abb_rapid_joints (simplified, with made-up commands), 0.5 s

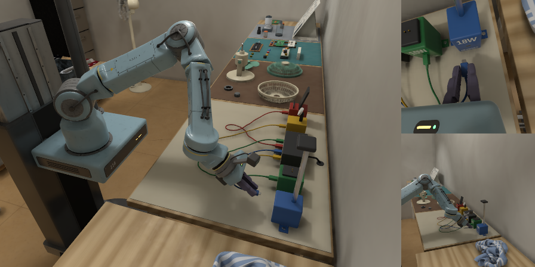R joints -28 62 -61 112 -33 -62 -90, 672 -100 67, 74 0 -67, -1 -100 0, 13. Torso joints 469. Base. Camera 718 -631 608, -28 78 -56, 95 32 -2
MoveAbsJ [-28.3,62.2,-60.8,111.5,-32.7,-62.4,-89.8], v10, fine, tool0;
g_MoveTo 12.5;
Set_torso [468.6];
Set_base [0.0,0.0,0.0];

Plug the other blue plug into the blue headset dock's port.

MoveAbsJ [-25.8,66.3,-59.9,106.7,-31.3,-62.6,-88.3], v80, fine, tool0;
g_MoveTo 0.0;
Set_torso [467.8];
Set_base [0.0,-0.2,0.0];
